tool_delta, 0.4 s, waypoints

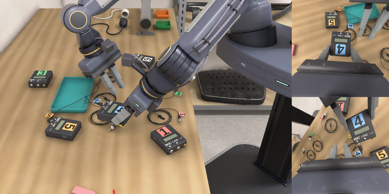R -84 482 725, 42 91 -5, -62 25 -74, 20. L -61 500 634, -58 78 25, 39 0 92, 64. Camera 586, 0 58 81, 100 0 0

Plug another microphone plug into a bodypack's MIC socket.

R549441551468527532497 L490410529524505473490
